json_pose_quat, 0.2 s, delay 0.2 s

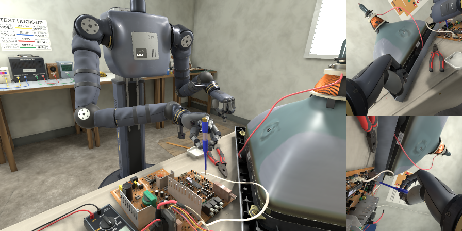R 583 -46 835, 78 -59 -21, 62 76 18, 11, tips 15 36 123, 24 61 126, 6 63 124, -10 43 56, -22 42 51. L 418 222 811, 34 -1 -94, -94 3 -34, 0, tips 21 -44 80, 18 -47 124, 6 -44 75, -10 -40 66, -22 -39 60. Base. Camera 955 -409 1108, -78 53 -34, 55 83 2
{"right": {"position": [0.583, -0.046, 0.835], "rotation": [0.610, 0.315, 0.713, -0.143], "gripper": 0.011, "thumb": [0.015, 0.036, 0.123], "index": [0.024, 0.061, 0.126], "middle": [0.006, 0.063, 0.124], "ring": [-0.010, 0.043, 0.056], "little": [-0.022, 0.042, 0.051]}, "left": {"position": [0.418, 0.222, 0.811], "rotation": [0.121, -0.685, 0.708, -0.124], "gripper": 0.000, "thumb": [0.021, -0.044, 0.080], "index": [0.018, -0.047, 0.124], "middle": [0.006, -0.044, 0.075], "ring": [-0.010, -0.040, 0.066], "little": [-0.022, -0.039, 0.060]}, "base": [0.000, 0.000, 0.000]}

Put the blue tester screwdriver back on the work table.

{"right": {"position": [0.546, -0.106, 0.869], "rotation": [0.531, 0.397, 0.740, -0.111], "gripper": 0.000, "thumb": [0.017, 0.049, 0.119], "index": [0.022, 0.054, 0.123], "middle": [0.006, 0.058, 0.123], "ring": [-0.010, 0.044, 0.055], "little": [-0.021, 0.041, 0.051]}, "left": {"position": [0.419, 0.222, 0.811], "index": [0.017, -0.047, 0.124], "middle": [0.006, -0.043, 0.074], "little": [-0.022, -0.038, 0.060]}}
